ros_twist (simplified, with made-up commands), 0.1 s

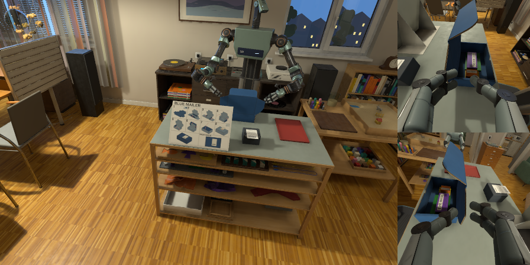R 592 -113 1025, -3 85 -53, 95 19 24, 21, tips 0 -20 145, 12 19 147, -12 19 147. L 485 242 1001, 21 -79 -58, -97 -25 -2, 22, tips 0 20 146, 12 -19 146, -12 -19 146. Base. Camera 2255 356 1754, -79 -30 -54, -38 93 3

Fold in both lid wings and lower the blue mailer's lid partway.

right_twist: {linear: {x: 0.035, y: -0.017, z: -0.016}, angular: {x: -0.30, y: 0.71, z: -0.18}}
right_gripper: {position: 0.022}
right_thumb: {thumb_x: 0.000, thumb_y: 0.000, thumb_z: 0.000}
right_index: {index_x: 0.000, index_y: 0.000, index_z: 0.000}
right_middle: {middle_x: 0.000, middle_y: 0.000, middle_z: 0.000}
left_twist: {linear: {x: 0.134, y: 0.022, z: 0.069}, angular: {x: 0.02, y: -0.01, z: 0.03}}
left_gripper: {position: 0.022}
left_thumb: {thumb_x: 0.000, thumb_y: 0.000, thumb_z: 0.000}
left_index: {index_x: 0.000, index_y: 0.000, index_z: 0.000}
left_middle: {middle_x: 0.000, middle_y: 0.000, middle_z: 0.000}
cmd_vel: {linear: {x: 0.000, y: 0.000}, angular: {z: 0.00}}
